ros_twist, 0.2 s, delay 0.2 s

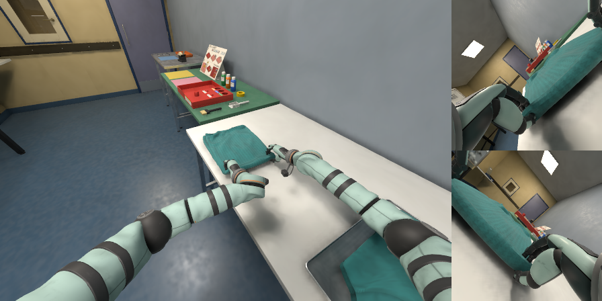R 711 -214 21, 42 21 -88, 79 38 47, 25, tips 13 22 104, 18 59 105, 3 61 105. L 620 -20 22, 42 21 -88, -79 -39 -47, 7, tips 14 -35 100, 17 -53 104, 3 -55 103. Base. Head 0 30. Camera 184 -2 520, 75 0 -66, 0 -100 0

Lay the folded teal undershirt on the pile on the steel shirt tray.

right_twist: {linear: {x: 0.003, y: 0.003, z: -0.006}, angular: {x: 0.00, y: 0.00, z: 0.00}}
right_gripper: {position: 0.002}
right_thumb: {thumb_x: 0.001, thumb_y: 0.014, thumb_z: -0.005}
right_index: {index_x: -0.002, index_y: -0.012, index_z: -0.002}
right_middle: {middle_x: 0.000, middle_y: -0.014, middle_z: 0.001}
left_twist: {linear: {x: 0.001, y: -0.001, z: -0.002}, angular: {x: 0.00, y: 0.00, z: 0.00}}
left_gripper: {position: 0.010}
left_thumb: {thumb_x: -0.007, thumb_y: 0.038, thumb_z: 0.012}
left_index: {index_x: 0.000, index_y: -0.024, index_z: 0.008}
left_middle: {middle_x: 0.000, middle_y: -0.005, middle_z: 0.001}
cmd_vel: {linear: {x: 0.000, y: 0.000}, angular: {z: 0.00}}
head: {pan: 0.00, tilt: 0.00}
